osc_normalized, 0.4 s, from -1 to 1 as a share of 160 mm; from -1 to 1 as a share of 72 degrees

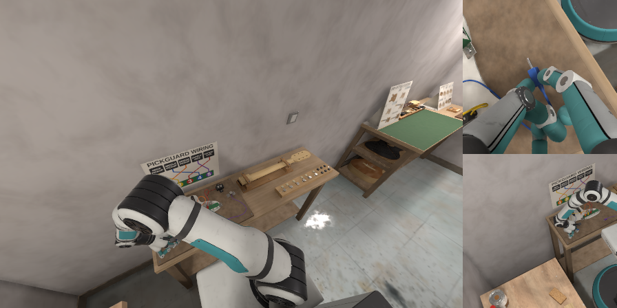R 392 299 906, 4 -53 -85, -5 84 -53, 38, tips 0 28 100, 9 -3 148, 16 21 108, -16 22 108, -13 -4 150. Base. Camera 19 158 1741, 69 -29 -67, -38 -93 0

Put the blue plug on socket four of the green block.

[0.005, -0.027, 0.095, 0.013, 0.017, -0.007, 0.52, 0.000, 0.000, 0.000, 0.000, 0.000, 0.000, 0.000, 0.000, 0.000, 0.000, 0.000, 0.000, 0.000, 0.000, 0.000, 0.000, 0.000, 0.000]
